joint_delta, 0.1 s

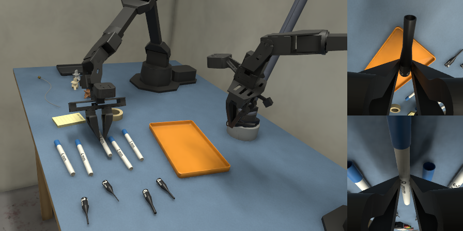R joints 36 30 91 32 44 -70, 440 -105 824, 4 48 -88, -100 9 1, 10. L joints 65 -5 110 1 63 -1, 210 139 955, 7 -19 -98, 91 41 -2, 13. Camera 719 596 1288, -53 -72 -45, -84 53 12

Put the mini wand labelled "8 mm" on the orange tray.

R513462508487505505490 L500500500500500500490
